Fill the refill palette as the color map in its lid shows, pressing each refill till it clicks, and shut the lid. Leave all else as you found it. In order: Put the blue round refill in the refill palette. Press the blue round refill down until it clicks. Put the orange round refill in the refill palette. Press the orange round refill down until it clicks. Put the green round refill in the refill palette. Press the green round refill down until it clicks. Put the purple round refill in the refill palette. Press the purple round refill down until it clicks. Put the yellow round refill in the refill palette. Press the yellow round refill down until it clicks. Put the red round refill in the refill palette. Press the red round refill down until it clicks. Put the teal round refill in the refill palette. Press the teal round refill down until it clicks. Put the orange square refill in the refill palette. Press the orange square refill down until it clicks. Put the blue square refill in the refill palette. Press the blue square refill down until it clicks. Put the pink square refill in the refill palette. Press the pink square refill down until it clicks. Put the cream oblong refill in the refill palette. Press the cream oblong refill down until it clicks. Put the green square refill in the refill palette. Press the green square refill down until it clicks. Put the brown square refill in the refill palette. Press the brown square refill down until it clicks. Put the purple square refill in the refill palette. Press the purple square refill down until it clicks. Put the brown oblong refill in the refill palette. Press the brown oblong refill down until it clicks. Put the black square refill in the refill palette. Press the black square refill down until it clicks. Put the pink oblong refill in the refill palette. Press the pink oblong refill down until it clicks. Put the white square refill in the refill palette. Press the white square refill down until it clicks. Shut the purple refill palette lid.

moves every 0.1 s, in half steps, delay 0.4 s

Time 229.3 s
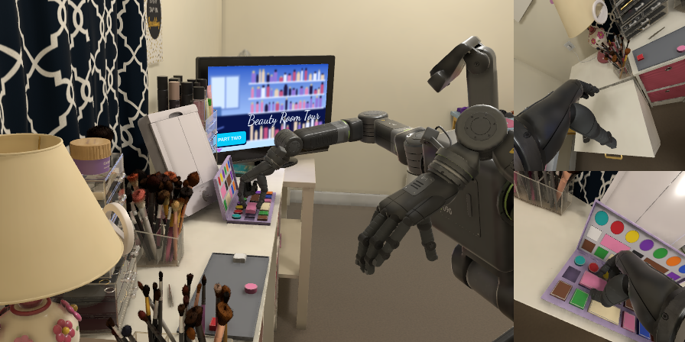C516 R503629626499598479400501508015t515526624i515567625m507544565r490542557l478541552e601573665 L560580434500600500597500524096t515512623i521394624m504394625r487393622l472396602e638567395

Rt500498500i500502500
hold
Rt500497500m500499503r500498502l500499502
Ri500501500m500500506r500499504l500498503
Ri500501500m500500506l501498503
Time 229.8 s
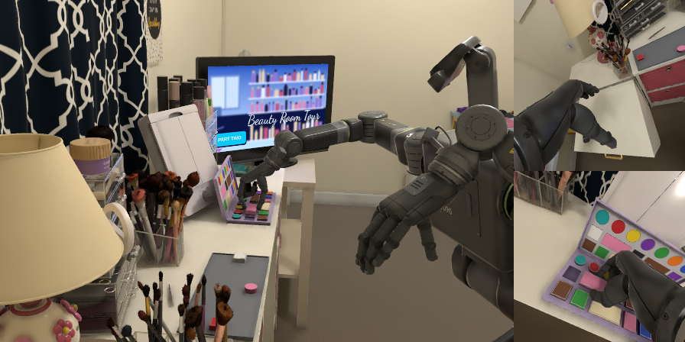C516 R503630626499598479400501508017t515525624i515569625m507544565r490542557l478541552e601573665 L560580434500600500597500524096t515512623i521394624m504394625r487393622l472396602e638567395

Ri500501500m500500505r500500502l501498503
Ri500501500r500500502l501499503
Rm500500502r500500502
Rr500500502
R503496500m500500501r500500502l500500501
